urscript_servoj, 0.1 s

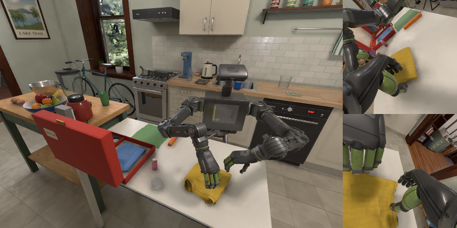R joints 76 30 -53 85 68 -84 8, 582 -122 905, -3 -4 -100, 80 60 -5, 64, tips 15 4 125, 21 82 126, 4 83 125, -13 83 122, -28 85 109. L joints 83 21 -66 73 111 -85 -54, 497 10 898, -2 -6 -100, 28 96 -7, 44, tips 15 -17 125, 21 -76 126, 4 -76 125, -13 -77 122, -28 -79 109. Torso joints 273. Base. Camera 1088 -211 1469, -88 -14 -45, -17 99 1
servoj([1.3307, 0.5267, -0.9263, 1.4762, 1.1808, -1.4672, 0.1402]) # right
rq_move(86) # right
set_thumb([0.015, 0.004, 0.125]) # right
set_index([0.021, 0.082, 0.126]) # right
set_middle([0.004, 0.083, 0.125]) # right
set_ring([-0.013, 0.083, 0.122]) # right
set_little([-0.028, 0.085, 0.109]) # right
servoj([1.4471, 0.3626, -1.1576, 1.2660, 1.9313, -1.4754, -0.9420]) # left
rq_move(138) # left
set_thumb([0.015, -0.017, 0.125]) # left
set_index([0.021, -0.076, 0.126]) # left
set_middle([0.004, -0.076, 0.125]) # left
set_ring([-0.013, -0.077, 0.122]) # left
set_little([-0.028, -0.079, 0.109]) # left
set_torso([0.273])
set_base([0.000, 0.000, 0.0000])

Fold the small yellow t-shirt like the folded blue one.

servoj([1.3501, 0.4788, -0.9357, 1.3892, 1.2244, -1.4743, 0.0082]) # right
rq_move(119) # right
set_thumb([0.015, 0.014, 0.124]) # right
set_index([0.021, 0.079, 0.126]) # right
set_middle([0.004, 0.080, 0.125]) # right
set_ring([-0.013, 0.080, 0.122]) # right
set_little([-0.028, 0.081, 0.109]) # right
servoj([1.4332, 0.3329, -1.1484, 1.2262, 1.9452, -1.4873, -0.9982]) # left
set_index([0.021, -0.076, 0.125]) # left
set_base([0.000, 0.000, 0.0005])
